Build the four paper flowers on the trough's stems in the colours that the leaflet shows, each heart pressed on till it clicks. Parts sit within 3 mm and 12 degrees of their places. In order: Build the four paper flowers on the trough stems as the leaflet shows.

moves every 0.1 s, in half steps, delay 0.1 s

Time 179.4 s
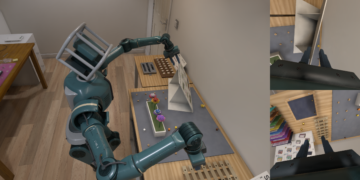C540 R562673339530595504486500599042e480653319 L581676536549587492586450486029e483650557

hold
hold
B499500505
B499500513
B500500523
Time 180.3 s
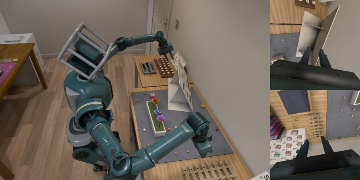C540 R573673354529595507475500597042e491653325 L570677553549587497587451495029e473650562

B500500564
B500500570
B500500574
B500500578
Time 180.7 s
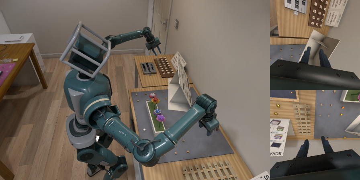C540 R585673379528595512460500592042e511653338 L550677575549587505586450510029e451650568

B500500582
B500500584
B500500585
B500500584
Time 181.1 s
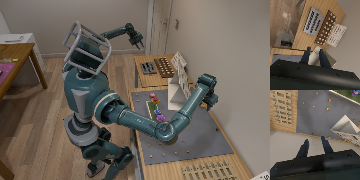C540 R597673423524595519437500578042e533653361 L511677603546587518581450532029e421650571

B500500583
B499500581
B499500577
B500500572
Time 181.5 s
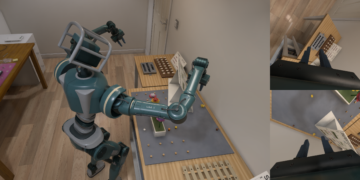C540 R596673464518595524420500561042e550653389 L471677618541587528571450550029e390650565

B500500567
L502500501 B500500560
B500500553
B500500545
